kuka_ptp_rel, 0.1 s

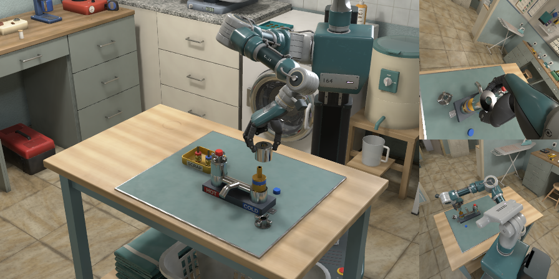R joints 117 27 -118 89 86 -100 128, 591 -166 218, 0 1 -100, 27 -96 -1, 45, tips 15 17 124, 24 76 125, 6 77 125, -10 42 56, -22 42 51. Torso joints 675. Base. Camera 2014 60 1001, -85 -23 -47, -26 97 -1

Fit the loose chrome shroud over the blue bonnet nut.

PTP_REL {A1 -0.62, A2 0.82, A3 -0.38, A4 1.39, A5 -1.55, A6 1.53, A7 -0.56}
GRIP(30.1)
